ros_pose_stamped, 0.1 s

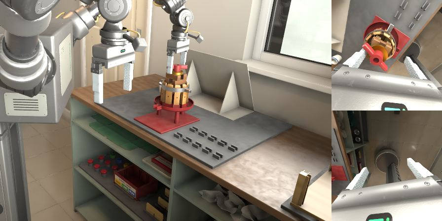R 301 -320 327, 0 0 -100, -57 -82 0, 110. L 545 210 255, -1 0 -100, -59 -81 1, 106. Base. Camera 319 -1095 598, 14 92 -38, 99 -12 8
right_pose: {position: {x: 0.3010, y: -0.3201, z: 0.3275}, orientation: {x: -0.954, y: 0.299, z: 0.000, w: 0.001}}
right_gripper: {position: 0.1100}
left_pose: {position: {x: 0.5454, y: 0.2104, z: 0.2546}, orientation: {x: 0.951, y: -0.309, z: -0.004, w: 0.002}}
left_gripper: {position: 0.1056}
base: {forward: 0.0000, left: 0.0000, turn_left: 0.000}

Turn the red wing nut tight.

right_pose: {position: {x: 0.3006, y: -0.3202, z: 0.3276}, orientation: {x: -0.954, y: 0.299, z: 0.000, w: 0.002}}
left_pose: {position: {x: 0.5475, y: 0.2085, z: 0.2545}, orientation: {x: 0.950, y: -0.311, z: 0.001, w: 0.002}}
